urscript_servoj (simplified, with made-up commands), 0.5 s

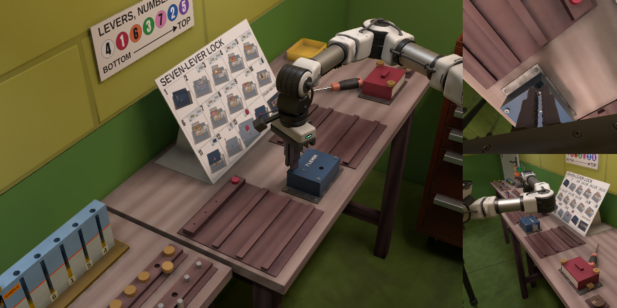R joints 25 90 -85 117 -87 94 -160, 599 240 65, -1 0 -100, 95 -30 -1, 8. Torso joints 643. Base. Camera 15 1150 882, 52 -61 -59, -78 -63 -4
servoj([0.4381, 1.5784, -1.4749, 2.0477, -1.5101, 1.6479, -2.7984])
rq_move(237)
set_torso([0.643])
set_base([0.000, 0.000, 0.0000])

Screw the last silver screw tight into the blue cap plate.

servoj([0.4404, 1.5719, -1.4858, 2.0531, -1.5204, 1.6401, -2.7961])
rq_move(255)
